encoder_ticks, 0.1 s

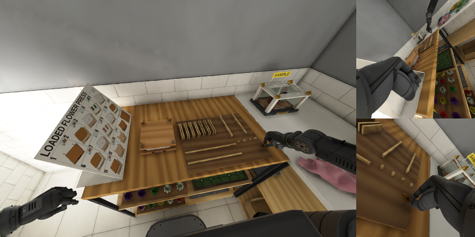R joints 94 105 -121 108 60 -31 30, 380 -518 861, 0 0 -100, 98 -18 0, 0, tips 12 33 104, 14 43 105, 5 38 52, -8 34 48, -18 34 43. L joints 85 118 -120 127 145 -41 -100, 266 318 908, 20 -34 -92, -46 80 -39, 0, tips 17 -37 68, 15 -40 104, 5 -37 63, -9 -34 56, -19 -33 51. Torso joints 723. Base. Head -10 46. Camera 130 -14 1394, 69 -12 -72, -17 -99 0
3122,3240,673,3282,2734,1699,2394,0,12,33,104,14,43,105,5,38,52,-8,34,48,-18,34,43,3017,3395,684,3494,3702,1585,913,0,17,-37,68,15,-40,104,5,-37,63,-9,-34,56,-19,-33,51,723,0,0,2048,1937,2568

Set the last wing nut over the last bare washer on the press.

3129,3237,693,3343,2696,1650,2442,0,15,44,100,16,32,101,5,38,52,-9,35,47,-18,35,42,3017,3394,684,3493,3702,1585,913,1,17,-37,68,15,-40,105,5,-37,63,-9,-34,56,-19,-33,51,723,0,0,2048,1937,2568
